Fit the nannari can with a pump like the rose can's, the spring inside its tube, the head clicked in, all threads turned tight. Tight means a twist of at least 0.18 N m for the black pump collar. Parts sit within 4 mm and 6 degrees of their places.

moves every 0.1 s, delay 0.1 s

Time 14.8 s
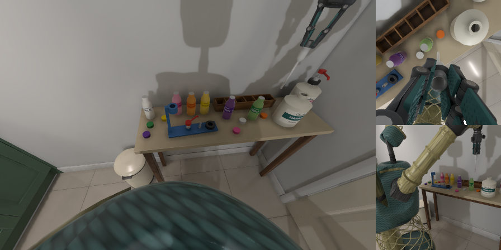C549 R614532375500600500571500429019e629486256

R561499512e511516508
R557500511e511517510
R550503509
R538505507
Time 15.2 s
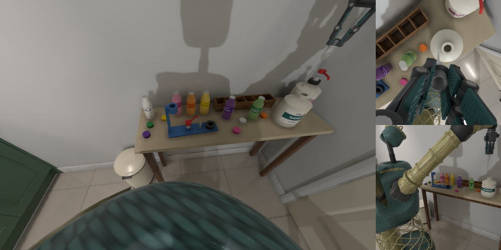C549 R639532379499600499571500429019e634493260

R520509505
R506512503
R500508501
R499502500
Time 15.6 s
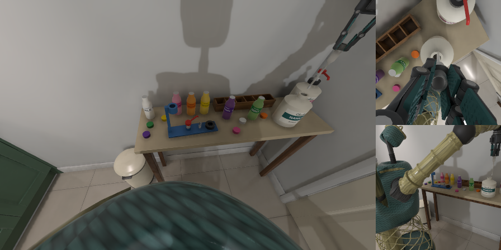C549 R645536380500600499571499429019e635495262

hold
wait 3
R499499500
R498499500
hold
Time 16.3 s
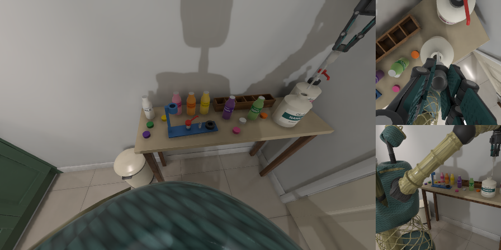C549 R645536380500600500571499429019e635495261

hold
hold
R497504496
R494509491
